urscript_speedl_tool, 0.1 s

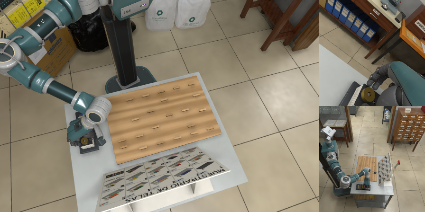R -280 864 250, -1 100 -1, -95 -1 -31, 34, tips 15 22 124, 23 71 125, 6 72 126, -10 40 66, -22 39 59. Base. Camera 946, 3 90 43, 100 -3 0

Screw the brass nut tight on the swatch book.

speedl(in_tool([0.002, 0.008, -0.002, -0.01, -0.02, -2.14]), a=5)
rq_move(164)
set_thumb([0.000, 0.000, 0.000])
set_index([0.000, 0.000, 0.000])
set_middle([0.000, 0.000, 0.000])
set_ring([0.000, 0.000, 0.000])
set_little([0.000, 0.000, 0.000])
set_base([0.000, 0.000, 0.00])
